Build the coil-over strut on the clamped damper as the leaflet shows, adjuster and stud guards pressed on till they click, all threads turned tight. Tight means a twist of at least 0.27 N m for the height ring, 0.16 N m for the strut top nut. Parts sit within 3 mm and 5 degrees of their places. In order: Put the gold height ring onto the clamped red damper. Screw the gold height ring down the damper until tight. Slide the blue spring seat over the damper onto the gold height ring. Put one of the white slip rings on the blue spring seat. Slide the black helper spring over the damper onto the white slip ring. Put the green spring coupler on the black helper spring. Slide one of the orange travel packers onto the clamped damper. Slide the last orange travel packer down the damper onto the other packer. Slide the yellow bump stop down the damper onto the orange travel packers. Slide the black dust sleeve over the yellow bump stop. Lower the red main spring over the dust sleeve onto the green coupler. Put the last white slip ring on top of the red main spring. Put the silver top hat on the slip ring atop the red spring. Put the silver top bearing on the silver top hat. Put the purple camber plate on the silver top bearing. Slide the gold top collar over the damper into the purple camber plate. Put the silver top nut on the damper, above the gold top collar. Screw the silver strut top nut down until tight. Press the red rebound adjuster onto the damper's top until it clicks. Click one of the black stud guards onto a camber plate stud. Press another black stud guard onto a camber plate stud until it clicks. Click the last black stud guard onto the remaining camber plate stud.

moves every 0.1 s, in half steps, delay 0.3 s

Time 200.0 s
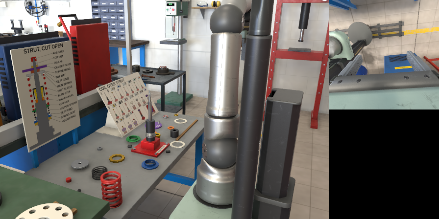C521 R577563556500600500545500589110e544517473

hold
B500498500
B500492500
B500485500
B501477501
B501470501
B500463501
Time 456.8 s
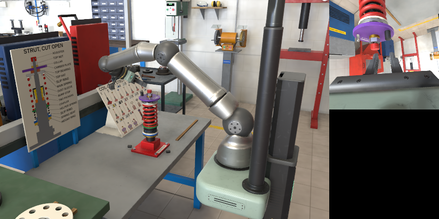C521 R473603620569559541449500586027e501551543

R569514470480516542500
R561530474481516544500
R550548476483516545500
R538564481483514545500
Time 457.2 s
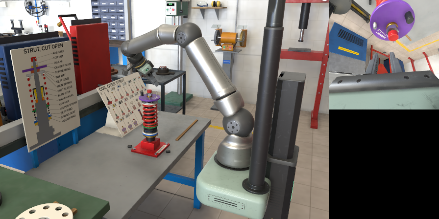C521 R491603613547586520460500592027e526531540

R524574485483512545503
R516580489485510546500
R509582490487508546500
R502582492489508547500
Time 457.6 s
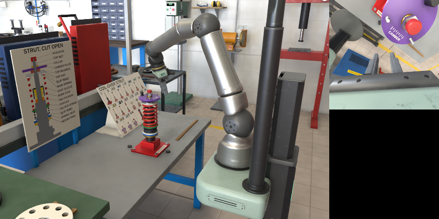C521 R500617609515599505471500596027e540525539

R498582493488508549500
R497582495488508549500
R497582497491506547500
R497582497491506547500
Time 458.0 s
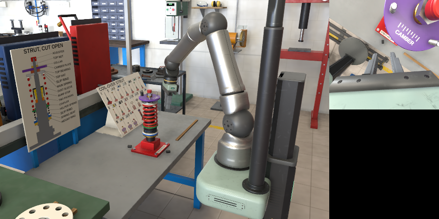C521 R501635607479598495477500597030e547525545

R499584497493506540500
R503592499496504526500e529554585
R503598497498500512500e517560582
R505600497e516564579
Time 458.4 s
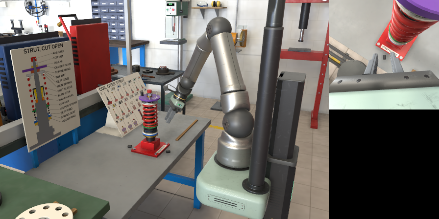C521 R500654606448585491483500599030e555532562

R507590498499500502500e516560566
R505574497e514554553
R505548497e510536533
R503520499
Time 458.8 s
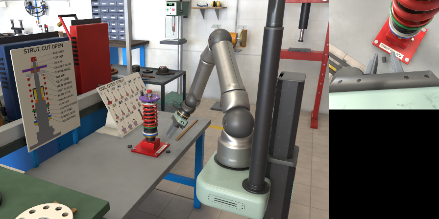C521 R502673606444582490483500599030e558543575

hold
hold
R501526498500502500500
R501550496
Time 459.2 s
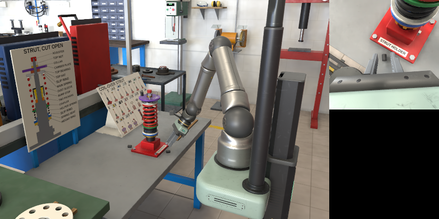C521 R502682606443582490483500599030e560551583

R501550498500502500500
R500536500
R500522500
R500510500500500500470
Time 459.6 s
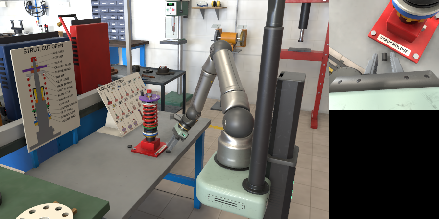C521 R502688605443582490484501599030e562556587

R500502500
hold
hold
R500496500
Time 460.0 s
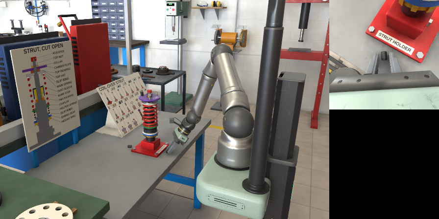C521 R502693605443582491484500599014e563561590

R500476500
R500450500
R501426498
R499410497501498498500
R499402491502492494500
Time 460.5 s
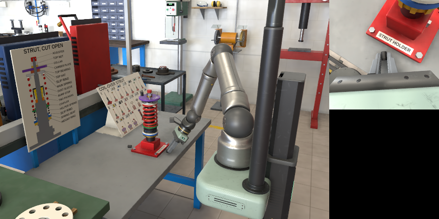C521 R502690605443582491484500599014e563559589

R499400485502486488500
R500400481504482482500
R499404477506480477500
R499406472508482469500
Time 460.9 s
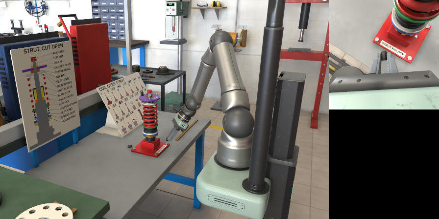C521 R502671604445583490482499598014e559543575

R499406472510482463500
R498408474514482458500
R499414479517484455500
R496420486519488456500
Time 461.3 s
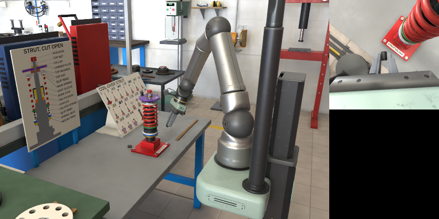C521 R502647598465593489467499594014e550525546

R494424494519490456500
R491428501521490454500
R489432507523490455500
R486440518523492457500
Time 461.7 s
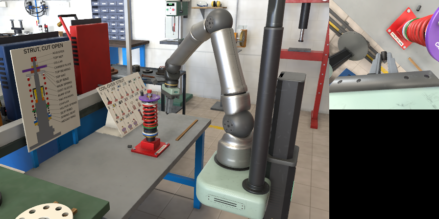C521 R502628594498600499457500590014e548521532

R481446527523494455500
R474456534525496456500
R469468536525496456500
R463478534524494458500
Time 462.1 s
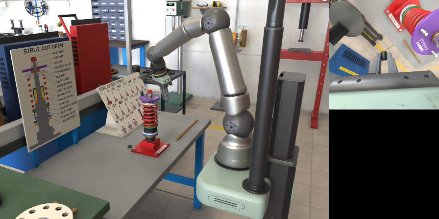C521 R500614596526595515452500587014e544521530

R457488530524494458500
R453498522523494461500
R448508517519494466500
R450516511511496480500
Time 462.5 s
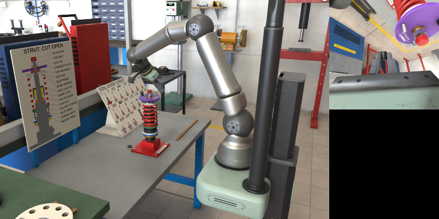C521 R492605604557575535448500586014e525530534

R454520506504498493500
R472512501
hold
hold
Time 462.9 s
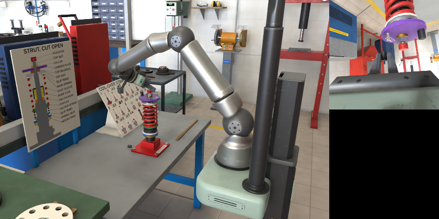C521 R482607607569558544446500584014e511539537

hold
R498508499
R498514499
R498518499
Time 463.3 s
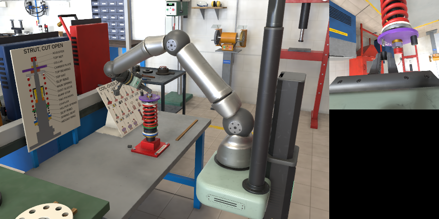C521 R479608607569557545445500584014e510540537

R500518500
R500516500
R500514500
R500510500
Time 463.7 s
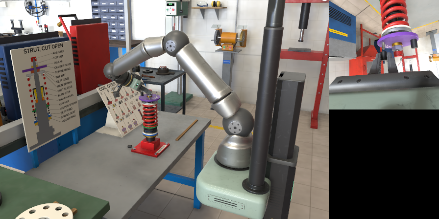C521 R479611607569557545446500584014e509541537

hold
hold
hold
R500502500
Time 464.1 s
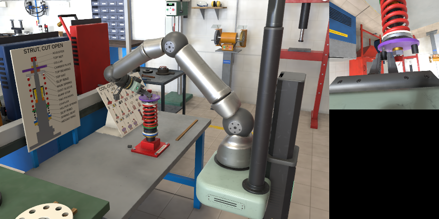C521 R479614607569557545445500584014e508542538

R500506500
R500510500
R500510500
R502510501
R502510501
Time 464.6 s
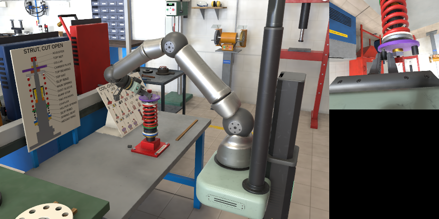C521 R479615607569557545445500584014e508542538

R503512503
R503514503
R503516503
R503518503
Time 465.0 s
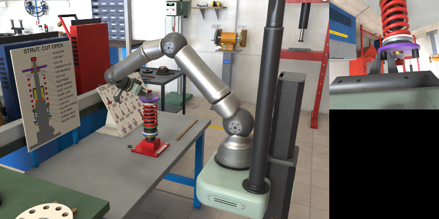C521 R479616607569557545446500584014e508543538

hold
hold
R503510503
R501504503
R499498502
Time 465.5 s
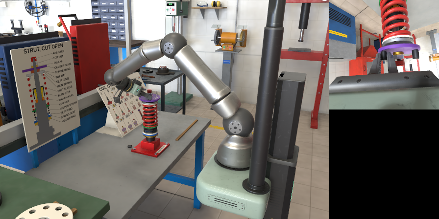C521 R479617607569556545445499584014e507543538

R498494499
R498492499
R498492499
hold
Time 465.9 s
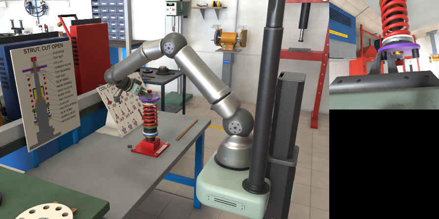C521 R479616607569557545446500584014e508543538

hold
R498494499503500499513
hold
hold
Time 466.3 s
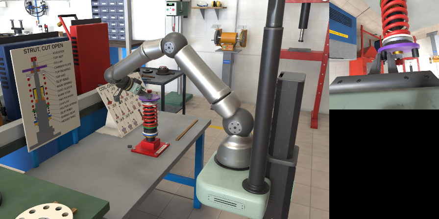C521 R479616607569558544446501584014e508542538

hold
R487498489
R461494472
R434504464499500504500
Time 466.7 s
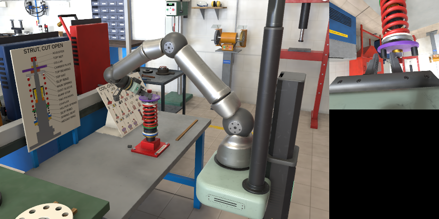C521 R479615607569557545446500584027e508542538

R418522467496500507500
R425550484492504512500
R447580508491510516500
R468598527490514518500
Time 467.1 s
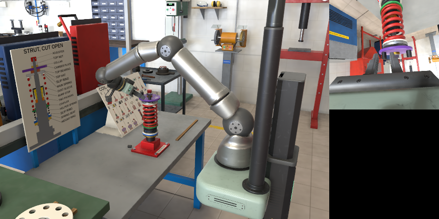C521 R468615601568559544446500584027e504545537

R477604537489518520500
R481604540489518522506
R482606541491518522500
R482604541493518521500
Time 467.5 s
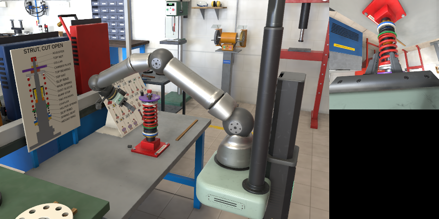C521 R457633603563569534453500588027e495558542

R482604541493518521500
R482604541493518523500
R481600540494518523500
R482590536496516520500
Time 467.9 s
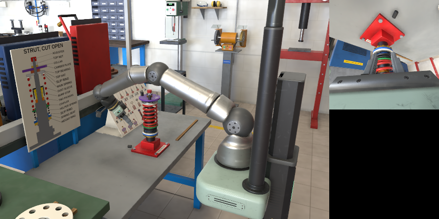C521 R452659613554582518468500595033e491579557

R486574531497512516500
R491550520498508512500
R497522510500504506500
hold
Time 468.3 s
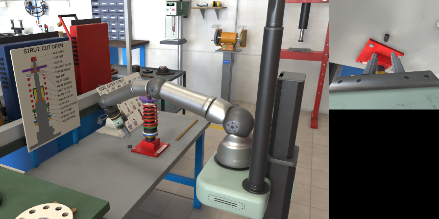C521 R449677620545589509479500598033e491592564

hold
R500526500500502500500
R500550500500504500500
R502552501
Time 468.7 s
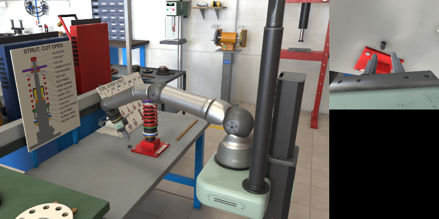C521 R448682622541591508482500598033e492598566

R502536501500502500500
R500522500
R498510499
hold
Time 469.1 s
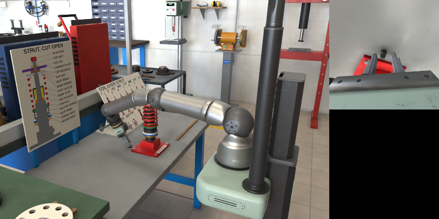C521 R448692622542591507484500599033e492607567

R500500500
R500500500500500500467
hold
R500500500
hold
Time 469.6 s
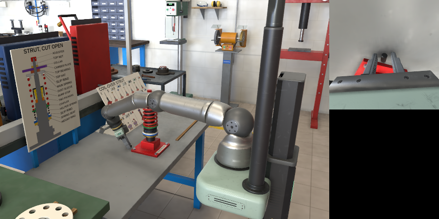C521 R448693622542591507484500599033e491608567

R500496500
R500474500
R496448501499500504500
R484426499498498514500
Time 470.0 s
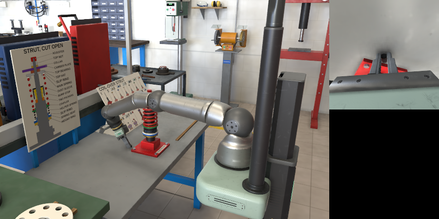C521 R448693622542591507484500599014e491608567

R472414497496496524500
R461404496494494532500
R456402498493494534500
R453402497494494532500
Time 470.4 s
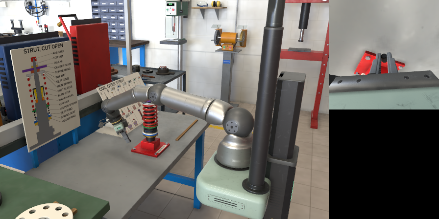C521 R446683622537593506483500599014e493598567

R451404496494494532500
R451402496491492533500
R453402497491492533500
R451402495492494531500
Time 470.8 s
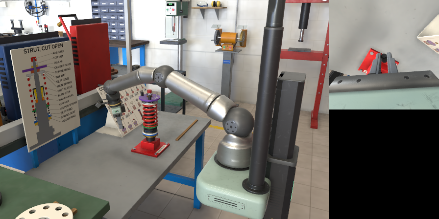C521 R437661621514599503479500598014e499579568

R453400495492494531500
R459396497491496533500
R470396496489496532500
R486394498489496532500
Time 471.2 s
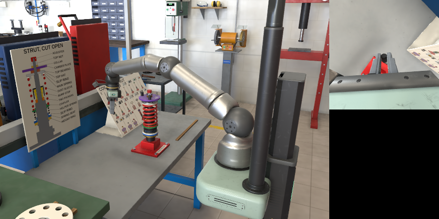C521 R426639620489599497474500596014e505570569

R509398499490500530500
R542410501490504530500
R566428503491506533500
R585448505491508533500
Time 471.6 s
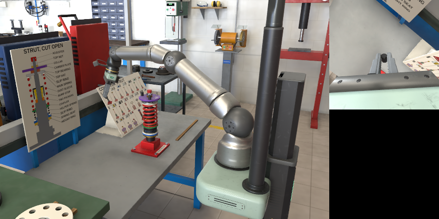C521 R419616619466593490470500596014e511563570

R594466503492510531500
R599480505492510531500
R601488506492510531500
R601494508494512532500
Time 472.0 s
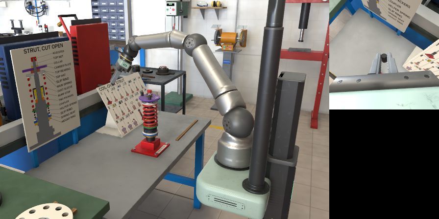C521 R435598620441579486476499597014e541541569

R600500510494512532500
R600512510495512534500
R596524508496512532500e606510503
R590536507496510524500
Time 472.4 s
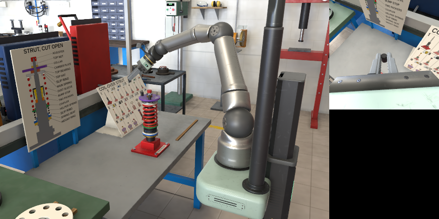C521 R454596621424564489484499599014e560534565

R582544508499506515500
R563542506500502506500
R547534503499500502500
R525520502
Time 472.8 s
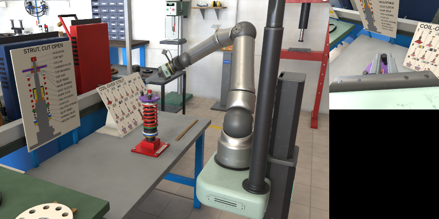C521 R476601623411545495494500600014e582535565

hold
hold
hold
R503504497
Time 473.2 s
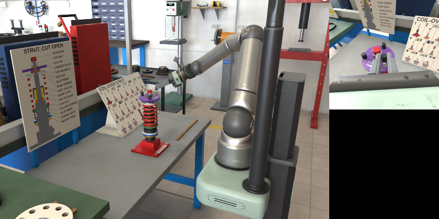C521 R487608624409542496495500600014e590538566

R506510496
R505514497
R503516499
R500518500
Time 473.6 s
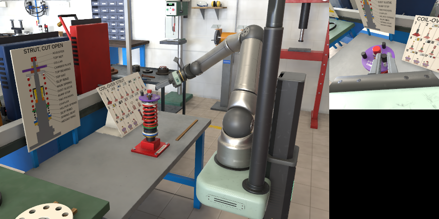C521 R487609623410542495495500600014e591538566

R500516500
hold
hold
R498492499
